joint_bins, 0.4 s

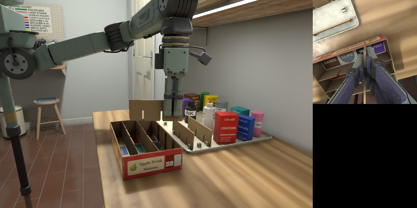R joints 0 105 85 78 75 98 -65, 666 -380 940, -1 0 -100, -27 -96 0, 2. Torso joints 613. Base. Camera 495 -831 1082, 26 93 -26, 96 -27 2

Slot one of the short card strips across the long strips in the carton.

130 128 134 141 126 118 63 0 128 128 128 128
